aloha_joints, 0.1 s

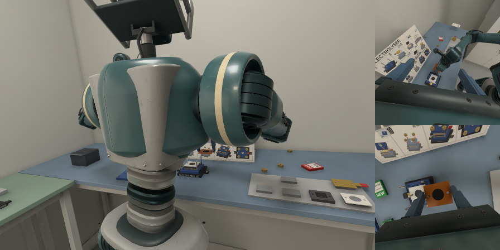R joints 66 2 -79 99 -132 98 74, 414 89 123, 33 8 -94, 25 -97 0, 63. L joints 35 69 18 133 -65 85 -5, 330 230 428, 48 -67 -56, -85 -51 -12, 110. Torso joints 486. Base. Camera -317 -357 419, 79 58 -20, 58 -81 -8
[0.611, 1.207, 0.316, 2.317, -1.138, 1.484, -0.079, 1.00, 1.159, 0.044, -1.380, 1.729, -2.301, 1.704, 1.284, 0.57, 0.486, 0.000, 0.000, 0.000]

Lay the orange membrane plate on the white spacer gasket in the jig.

[0.611, 1.206, 0.317, 2.317, -1.138, 1.484, -0.079, 1.00, 1.163, -0.117, -1.409, 1.581, -2.325, 1.686, 1.307, 0.53, 0.486, 0.000, 0.000, 0.000]
